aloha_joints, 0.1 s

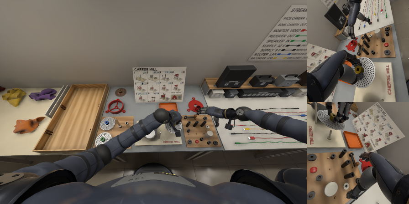R joints 50 74 -90 94 110 -21 -51, 446 -364 968, 0 1 -100, 70 72 1, 96, tips 15 -20 118, 21 115 119, 4 115 121, -12 115 117, -28 113 96. L joints 21 3 -57 98 17 -70 5, 402 -132 995, 0 0 -100, -56 83 0, 20, tips 15 -28 124, 24 -62 125, 6 -64 125, -10 -43 55, -22 -42 51. Torso joints 923. Base. Head 0 54. Camera 123 -1 1624, 58 0 -81, 0 -100 0
[0.372, 0.046, -0.991, 1.704, 0.293, -1.215, 0.088, 0.21, 0.015, -0.028, 0.124, 0.024, -0.062, 0.125, 0.006, -0.064, 0.125, -0.010, -0.043, 0.055, -0.022, -0.042, 0.051, 0.878, 1.295, -1.573, 1.645, 1.921, -0.368, -0.882, 1.00, 0.015, -0.020, 0.118, 0.021, 0.115, 0.119, 0.004, 0.115, 0.121, -0.012, 0.115, 0.117, -0.028, 0.113, 0.096, 0.923, 0.000, 0.000, 0.000, 0.000, 0.948]

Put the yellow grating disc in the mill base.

[0.354, 0.036, -1.004, 1.608, 0.279, -1.119, 0.072, 0.06, 0.016, -0.041, 0.120, 0.023, -0.055, 0.123, 0.006, -0.057, 0.123, -0.010, -0.043, 0.056, -0.021, -0.041, 0.051, 0.844, 1.277, -1.556, 1.602, 1.971, -0.361, -0.941, 1.00, 0.015, -0.020, 0.118, 0.021, 0.115, 0.119, 0.004, 0.115, 0.121, -0.012, 0.116, 0.116, -0.028, 0.112, 0.096, 0.923, 0.000, 0.000, 0.000, -0.001, 0.948]
